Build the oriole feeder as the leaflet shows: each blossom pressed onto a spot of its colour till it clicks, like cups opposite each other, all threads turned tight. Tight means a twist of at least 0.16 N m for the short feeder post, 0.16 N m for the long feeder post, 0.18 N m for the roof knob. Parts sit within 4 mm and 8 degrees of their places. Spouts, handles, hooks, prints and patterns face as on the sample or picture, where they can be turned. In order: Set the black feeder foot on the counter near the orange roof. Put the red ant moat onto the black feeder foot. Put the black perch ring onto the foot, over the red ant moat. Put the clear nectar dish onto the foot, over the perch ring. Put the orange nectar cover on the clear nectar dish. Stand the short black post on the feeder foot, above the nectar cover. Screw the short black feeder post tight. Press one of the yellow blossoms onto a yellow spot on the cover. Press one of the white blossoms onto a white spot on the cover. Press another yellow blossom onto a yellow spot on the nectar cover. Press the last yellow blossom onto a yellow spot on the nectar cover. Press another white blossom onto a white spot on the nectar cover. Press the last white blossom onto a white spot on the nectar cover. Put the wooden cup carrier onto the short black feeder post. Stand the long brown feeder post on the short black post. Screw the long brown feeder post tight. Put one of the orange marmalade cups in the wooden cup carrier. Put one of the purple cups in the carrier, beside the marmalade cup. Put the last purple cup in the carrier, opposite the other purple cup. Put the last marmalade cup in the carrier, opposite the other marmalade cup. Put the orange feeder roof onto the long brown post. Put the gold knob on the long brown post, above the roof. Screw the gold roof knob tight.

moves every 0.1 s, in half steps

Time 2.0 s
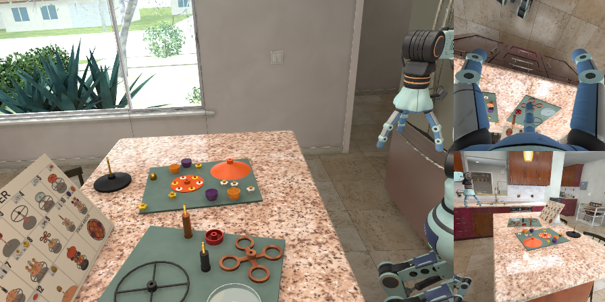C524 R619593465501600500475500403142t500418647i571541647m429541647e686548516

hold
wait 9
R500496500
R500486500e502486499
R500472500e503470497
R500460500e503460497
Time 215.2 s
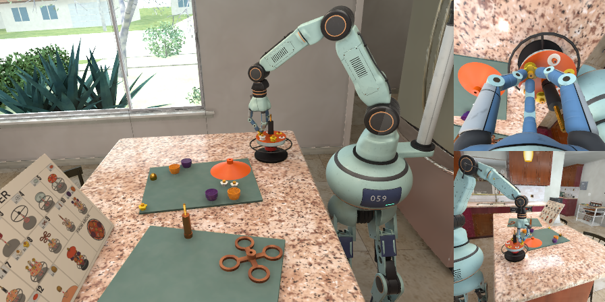C524 R529630597501600504597500475014t500487647i518510648m490507647e594523559

hold
R500502500
hold
hold
R500504500
R500510500
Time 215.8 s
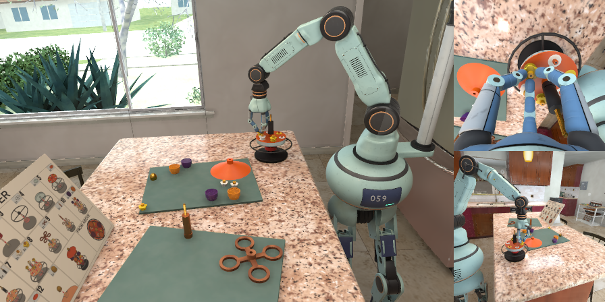C524 R529631597501600504597500475014t500487647i518510648m490507647e593523560

R500512500
R500514500t500515493i482489490m516490490
R500518500t500516491i480488488m518489488
R500522500t500518490i478487487m519488486
Rt500519490i477486486m520487485
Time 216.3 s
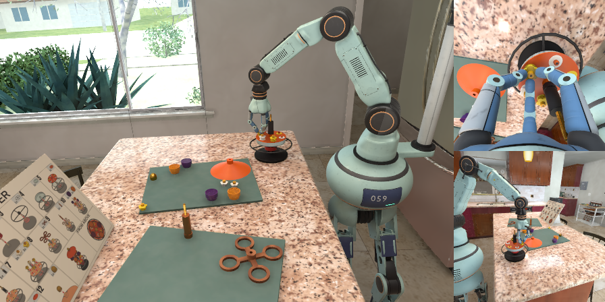C524 R529632597500600505597501475014t500488647i518510648m491507647e593523560

hold
hold
R502516499
R500510500
R500504500
R500498500
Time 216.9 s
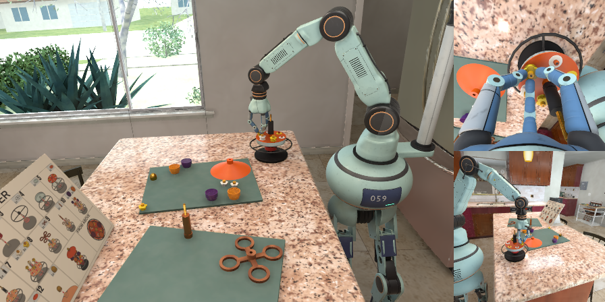C524 R529632597501600504597501475014t500488647i518511648m490507647e593523560

R500496500
Rt500514493i483490491m515490491
Rt500515492i481488489m516489489
Rt500517491i479487487m518488487
Rt500518490i477486486m520487486
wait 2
R502498499t500511493i483490490m513491490
R502498499500502500500t500498498i494496496m499499497
Rt500489499i502501498m490504499
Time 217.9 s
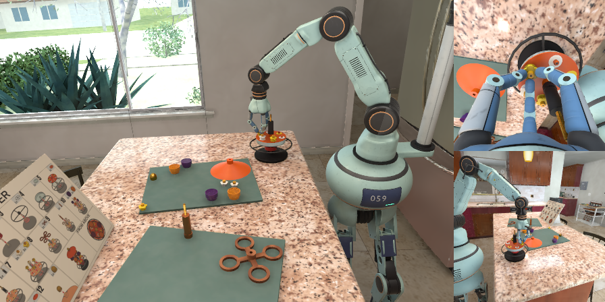C524 R529632597501600504597500475014t500487647i518510647m490507646e593523560

R500498500500498500500t500488500i504502499m488506500
Ri504503500
R499498498t500497500i503502501m495503501
R500496500
R500492500500502500500
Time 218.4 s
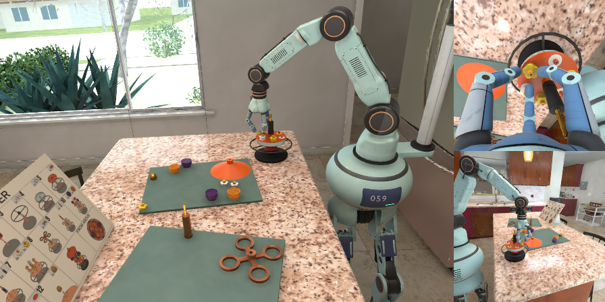C524 R529631597501600504597500475033t500476646i521512647m479512646e593523560

R500482500
R496470499500498500500
R479460491501486502500
R458456483500474506500
R434474471501458512500
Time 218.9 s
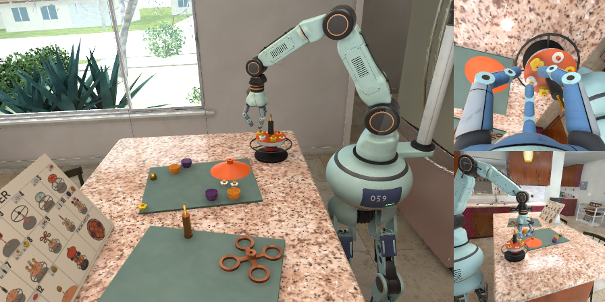C524 R524622595498600504599502484033t500476646i521512647m479512646e595522558

R412494462504444515500
R403512459505438517500
R399520460507436519500
R401524459510438520500
R403524459512438520500
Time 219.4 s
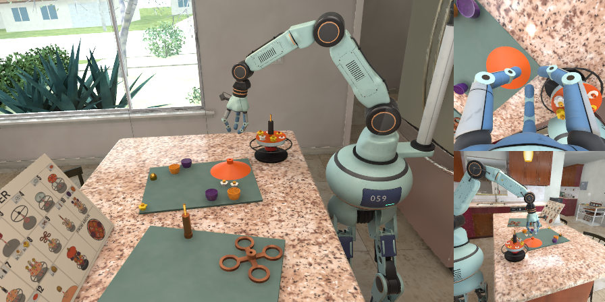C524 R498625585481598504590516540033t500476646i521512647m479512646e585527556

R401524459516438520500
R401524459518440520500
R401524459521440521500
R401524459522440521500
R401524459524442520500
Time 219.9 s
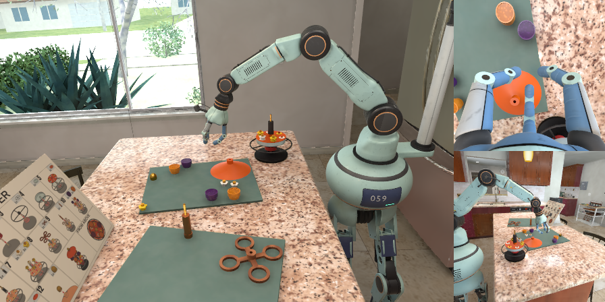C524 R471631573462592504550517585033t500476646i521512647m479512646e572538553

R401526459526442520500
R401526459529444521500
R401524458531444520500
R401524459533446520500
R404524461535448521500
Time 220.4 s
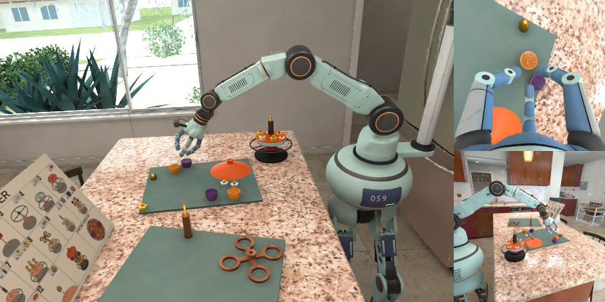C524 R444637562445584503498495600033t500476646i521512647m479512646e559554549

R406524460535452521500
R413522464532456518500
R432518473527466515500
R456512483518478512500
R479506491510490506500
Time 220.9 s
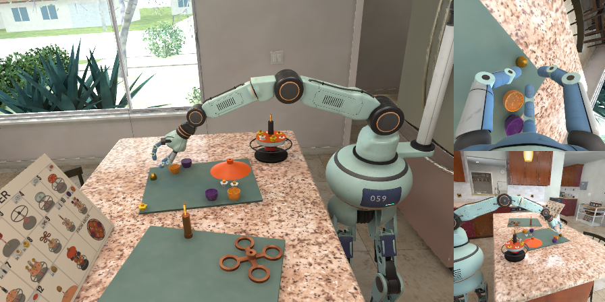C524 R423642553433574502467468589033t500476646i521512647m479512646e549573547

R493502498
hold
hold
B501500500
B507499500
B519498500
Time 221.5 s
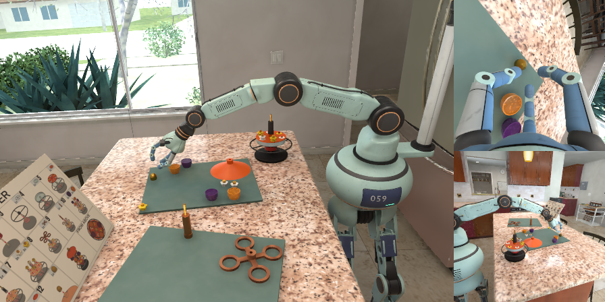C524 R423642553432574502466466588033t500476646i521512647m479512646e549574546

B533496500
B545495500
B554494500
B559493500
B561493499
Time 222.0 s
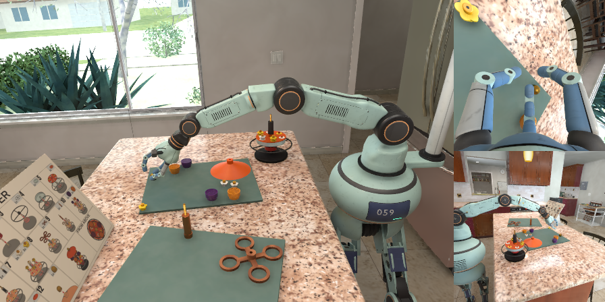C524 R419642528432574502466466588033t500476646i521512647m479512646e545574521

B559493499
B553494500
B546495500
B534496500
B522498500
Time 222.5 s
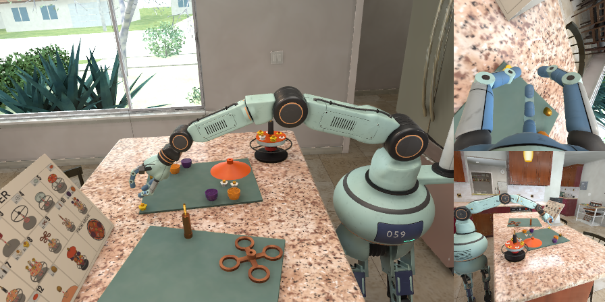C524 R415642500432574503466466588033t500476646i521512647m479512646e541574494

hold
hold
hold
hold
hold
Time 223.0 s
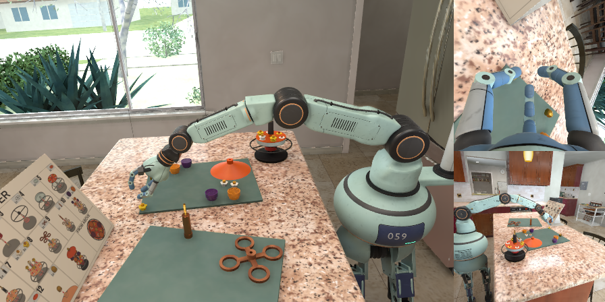C524 R415642499432574503466466588033t500476646i521512647m479512646e541574492

hold
hold
hold
R499506498t500493500i506504500m494504500
R497512497
